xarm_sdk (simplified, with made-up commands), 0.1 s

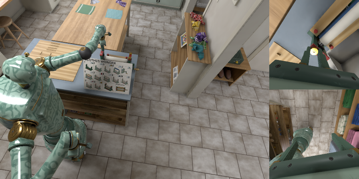R 341 -331 273, 0 0 -100, 0 -100 0, 110. L 474 576 205, -1 0 -100, 28 -96 -1, 24. Base. Camera 561 -538 1219, 14 53 -84, 99 -12 9
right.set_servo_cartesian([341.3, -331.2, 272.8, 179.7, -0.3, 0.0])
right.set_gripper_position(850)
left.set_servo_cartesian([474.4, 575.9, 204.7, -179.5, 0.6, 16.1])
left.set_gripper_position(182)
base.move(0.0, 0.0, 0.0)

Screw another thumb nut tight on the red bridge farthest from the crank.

right.set_servo_cartesian([341.2, -331.4, 272.7, 179.8, -0.3, 0.0])
left.set_servo_cartesian([474.5, 576.2, 205.2, -179.9, 1.0, -10.4])
left.set_gripper_position(0)
base.move(-0.2, 0.2, 0.0)
